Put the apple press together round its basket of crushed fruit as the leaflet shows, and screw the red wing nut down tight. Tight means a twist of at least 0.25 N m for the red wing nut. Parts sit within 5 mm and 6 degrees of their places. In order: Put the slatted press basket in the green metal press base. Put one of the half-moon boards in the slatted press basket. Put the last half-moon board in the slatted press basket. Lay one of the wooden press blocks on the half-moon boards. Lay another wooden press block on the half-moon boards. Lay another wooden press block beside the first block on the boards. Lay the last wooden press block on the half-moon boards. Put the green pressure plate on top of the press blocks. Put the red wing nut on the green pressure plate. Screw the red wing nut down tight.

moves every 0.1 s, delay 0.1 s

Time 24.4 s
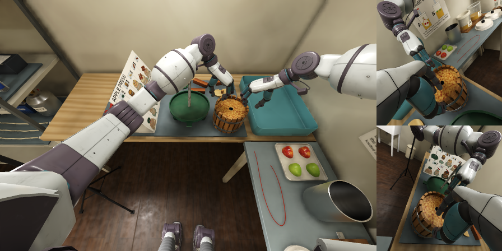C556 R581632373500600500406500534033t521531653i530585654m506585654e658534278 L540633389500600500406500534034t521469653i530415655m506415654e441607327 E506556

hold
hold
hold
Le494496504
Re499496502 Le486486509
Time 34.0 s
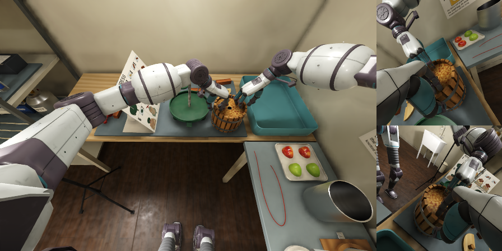C556 R579645385500600500401500483029t521533653i530581654m506583654e642546300 L538646379500600500401500483030t521468653i529417655m506418654e411596328 E506556

Ri500496500m500495500 Li500506500m500505500
Rt500503500i500495500m500495500 Lt500497500i500507499m500505500
Rt500503500i500496500m500495500 Lt500495500i500507500m500505500
Rt500504500i500496500m500495500 Lt500494500i500507500m500505500
Rt500504500i500495500m500495500 Li500506500m500505500
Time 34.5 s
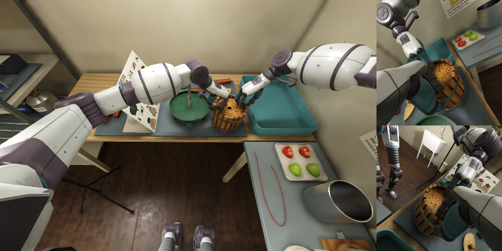C556 R579645385500600500401500483017t522537653i530574655m506576654e642546300 L538646379500600500401500483017t522462653i529425655m506425655e411596328 E506556

Rt500504500i500495500m500495500 Lt500495500i500508499m500505500
Rt500504500i500499500m500495500 Li500507500m500501500
Rt500504500i500501500m501500500 Lt501490497i500507497m500503498
Rt500504499i499495499m500498499 Lt502481493i500512494m500506496
Rt501513496i499488496m500495497 Lt502474489i500517491m501509495
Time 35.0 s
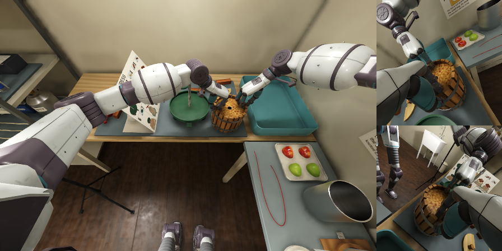C556 R579645385500600500401500483009t522542653i530571655m506571655e642546300 L538645379500600500401500483007t522458654i530431656m506429655e411595328 E506556

Rt502521492i499482493m500491496 Lt502475490
Rt502523491i499482492m501491495 Li499517493m501509496
Rt502524491i499482493m501490496
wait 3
R500498501 L500499500
R500495501 L500496500
R500492501 L500493500
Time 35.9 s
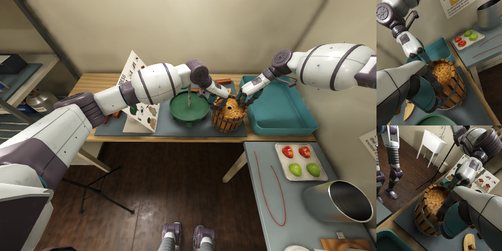C556 R579645385500600500401500483005t521543653i528569655m506569654e642546300 L538646379500600500401500483005t522456653i530431654m506429654e411595328 E506556

R500489501 L500490500
R500486500 L499487500
R500487499 L499487498
R500488498 L499488498
hold
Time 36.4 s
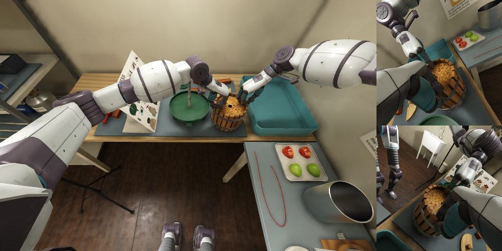C556 R579641385500600500401500483005t521543653i528569655m506569655e643544299 L538642379500600500401500483005t522456653i530431655m506429654e410594328 E506556

hold
hold
hold
R500487499 L499487498
R499476499e502488498 L499476498
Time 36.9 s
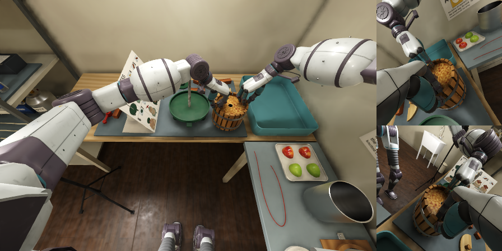C556 R579640385500600500401500483005t521543653i528569655m506569655e643544299 L538641379500600500401500483005t522456653i530431655m506429654e410593328 E506556

R498464500e503482497 L498464499
R496459500e502480497 L495460499e495480508
R493456500e502480498 L492457500e493479508
R491453502500500500500e500479499 L490454502e493478508
R488453503e498479501 L488454503e492478506
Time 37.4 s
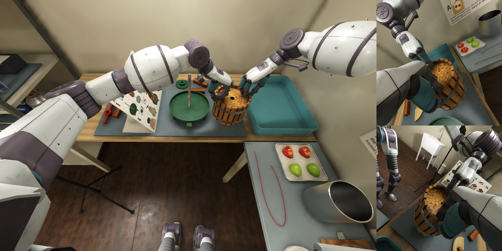C556 R577624385500600500401500483005t521543653i528569655m506569655e644536297 L536625379500600501401500483005t522455653i530431655m506429654e408586331 E506556

R486454503e496479502 L486454503e491478505
R484454504e495480504 L484454504e490478505
R483453504e493480505 L483455504e491478504
R483454504e493480505 L483455504e491478504
R484453505e492479505 L483454504e492477503
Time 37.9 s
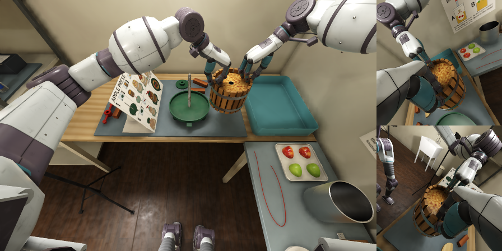C556 R570602387500600500402500483005t521544653i528569655m506569655e643526298 L529602381500600500401500483005t522455653i530431655m506429654e404575334 E506556

R484455504e491481505 L483455504e492478503
R483455504e490481506 L483455504e493478503
R483455504e489480506 L482455504e493477503
R481456505e487480507 L480457505e492478501
R474461507e483482511 L474462507e488481498
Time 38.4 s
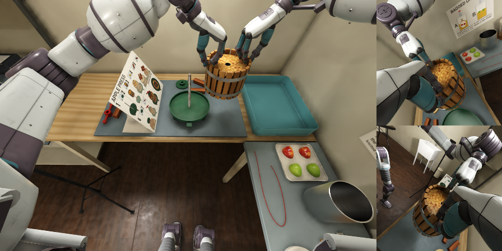C556 R562580390500600500402500483005t521544653i528569655m506569655e638516301 L521580384501600500401501483005t522455653i530431655m506429654e399564335 E506556

R468468509e479485515 L467468509e484485495
R461481511e476490519 L461481511e479491492
R457489512e474493520 L457490512e476495489
R456496512e473496521 L456496513e475499487
R457498512e472497520 L457499512e477500486
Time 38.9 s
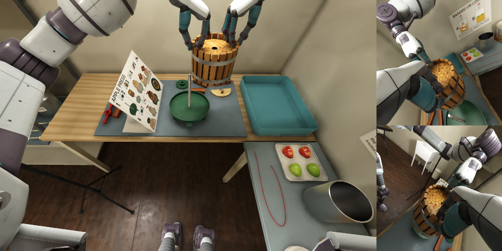C556 R545567395500600499402500483005t521544653i528569655m506569655e627510309 L504568389501600500401501483005t522455653i530431655m506429654e390558332 E506556

R461500510e473498518 L461501510500499501500e479500487
R466500509e476499515 L466500508e482499488
R474499506e481500512 L474499506e487499492
R482499504e487500508 L481499505e492499494
R491498502e493499504 L490498502e496499497
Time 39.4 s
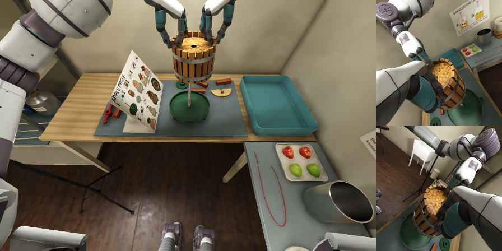C556 R526569401500600499402500483005t521544653i528569655m506569655e614510318 L485570394501600500402501482005t522456653i530431655m506429654e381559325 E506556

Re498498500 Le499498499
hold
hold
R500502497 L499502497
R499508496 L498508496t503476491m500510495
